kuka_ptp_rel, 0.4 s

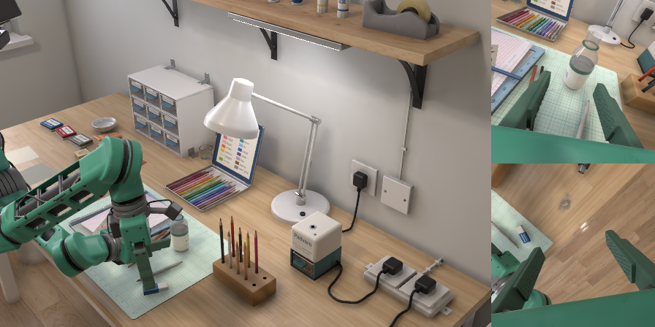R joints -1 -12 94 40 112 154 104, 499 -237 211, 11 -4 -99, 18 -98 6, 93. L joints -48 -7 40 63 -30 -119 -52, 476 40 75, 65 67 -35, 73 -68 4, 64. Torso joints 351. Base. Camera 693 -1123 956, 1 86 -50, 100 -3 -3

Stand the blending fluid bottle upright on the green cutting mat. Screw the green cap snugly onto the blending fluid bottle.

R: PTP_REL {A1 -3.78, A2 -9.97, A3 -4.74, A4 17.38, A5 8.64, A6 -12.62, A7 -1.15}
R: GRIP(70.0)
L: PTP_REL {A1 2.35, A2 -8.05, A3 4.36, A4 10.03, A5 11.16, A6 -4.48, A7 9.62}
